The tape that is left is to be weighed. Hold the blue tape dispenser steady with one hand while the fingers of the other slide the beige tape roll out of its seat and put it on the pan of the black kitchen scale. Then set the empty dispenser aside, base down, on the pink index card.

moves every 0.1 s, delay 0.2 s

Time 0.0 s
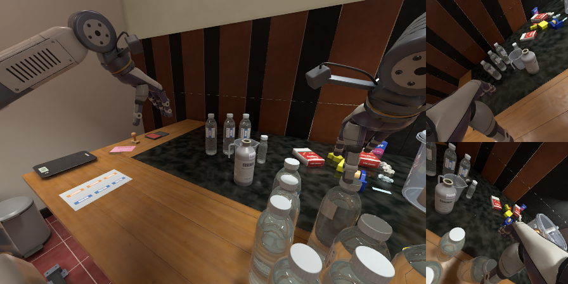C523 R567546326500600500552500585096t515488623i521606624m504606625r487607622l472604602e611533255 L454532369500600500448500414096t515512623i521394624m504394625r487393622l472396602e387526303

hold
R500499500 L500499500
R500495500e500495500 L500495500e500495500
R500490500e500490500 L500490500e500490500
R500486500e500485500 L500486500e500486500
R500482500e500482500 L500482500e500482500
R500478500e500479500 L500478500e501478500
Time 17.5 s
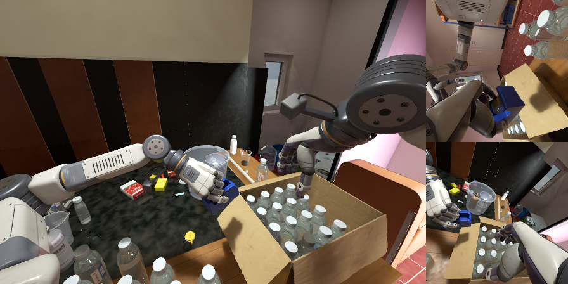C523 R540559327490599498495502600070t515504624i521589626m504589625r488590622l472592608e610545261 L507585344566566536450503587029t516484625i515424625m506455563r490457556l478458551e392568324

R489527499500484503500 L535510459502512498500
R492522499501487503500 L527508468502510499500
R497511500500493502500 L512503484
hold
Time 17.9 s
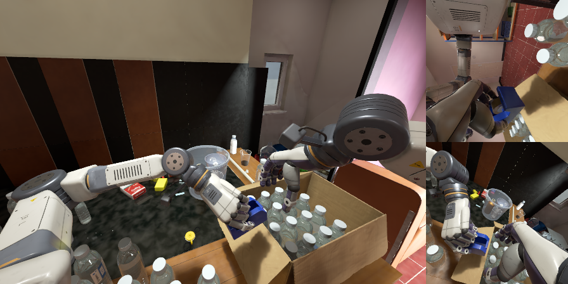C523 R534569327486599496474501596070t515504624i521589626m504589625r488590622l472592608e611553263 L520588328572564527464501593029t515484624i515424625m506455563r490457556l478458551e400571331

hold
hold
hold
R497522498501501500500
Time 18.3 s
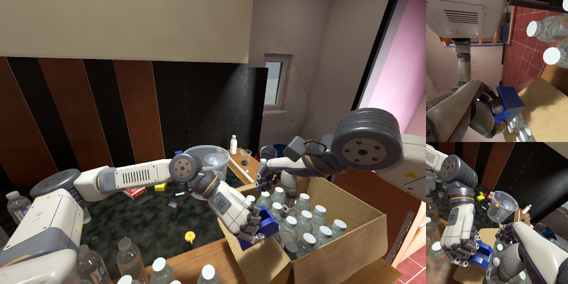C523 R533571327485599495468500595070t515504624i521589626m504589625r488590622l472592608e612556263 L524589324573563525468500595029t515484624i515424625m506455563r490457556l478458551e404573333

R493541497t500504500i500496500m500496500r500496500l500496501
R493541497500501500500
R495527498i500499500m500499500
R498515498t500513500i500495500m500497500
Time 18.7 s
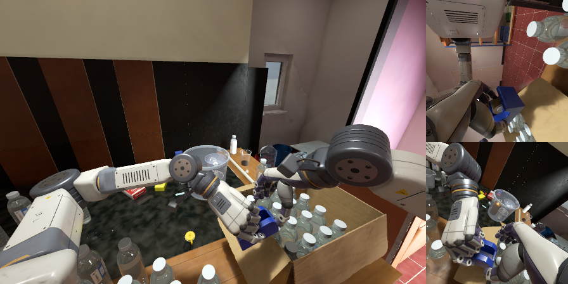C523 R531582327485599496468500595066t515506624i521587626m504587625r488588622l472589609e612562262 L524589324573563525468500595029t515484624i515424625m506455563r490457556l478458551e403573333

R499505499t500504500i500498500m500498500
Rt500498500i500500499m500499500
Rt500503500i500496500m500495500r500495500l500495500
Rt500503500
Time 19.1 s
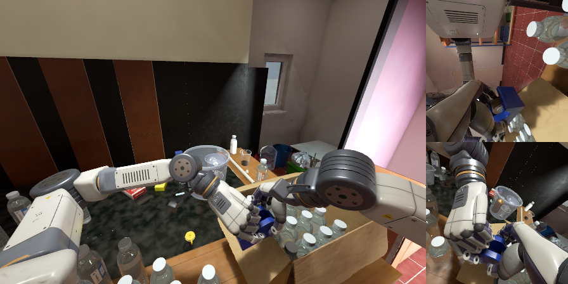C523 R531588326485599496469500595055t515514625i521583626m504585625r488586622l472588609e613564262 L524589324573563525468500595029t515484624i515424625m506455563r490457556l478458551e404573333

R500500500i500495500m500495500r500495500
Rt500499500i500495500m500495500r500495500l500496500
Ri500499500m500495500r500495500l500496500
Rt500506499i500497499m500499499r500494500l500494500
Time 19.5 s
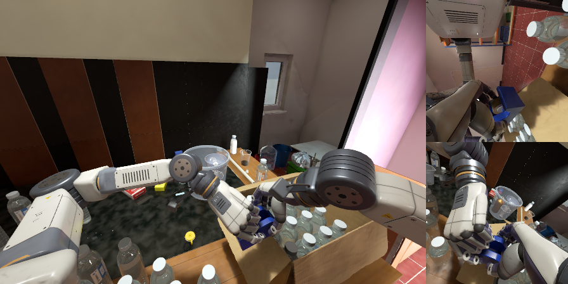C523 R531587326485599496469500595050t515514625i521580625m504580626r488581622l472583609e613564262 L524589324573563525468500595029t515484624i515424625m506455563r490457556l478458551e404573333

Rt501519497i500492499m500498499r500496500
Rt502530493i500486498m500494498
Rt502532492i500485498m500492498r500495499
Rt502532492i499483497m500490498l500498500
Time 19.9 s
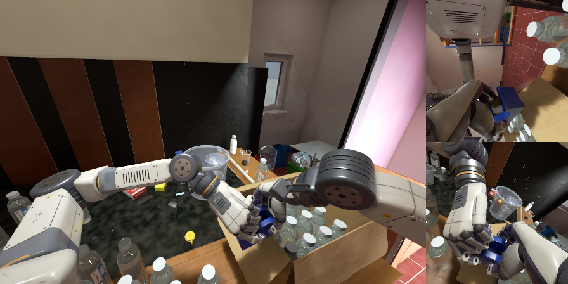C523 R531588326485599496469500595048t515516624i521578625m504579625r487578622l472576609e613564262 L524589324573563525468500595029t514484624i515424625m506455563r490457556l478458551e404573333

Ri499482497
hold
hold
hold
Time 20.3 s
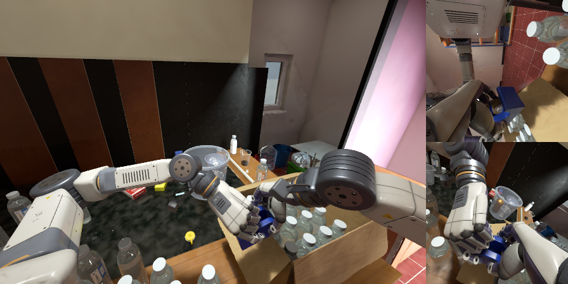C523 R531587326485599496469500595046t515516624i521577625m504578625r487578622l472574609e613564262 L524589324573563525468500595029t514484624i515424625m506455563r490457556l478458551e404573333

B498501503
B494504507
B490508512
B486511517
B483514522
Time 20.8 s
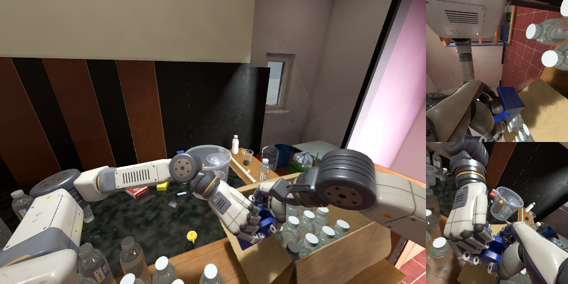C523 R530588326485599496469500595046t515516624i521577625m504578625r487578622l472574609e612564262 L523589324573564525468500595029t514484624i515424625m506455563r490457556l478458551e403573333

B479518527
B475521532
B472525536
B469529540
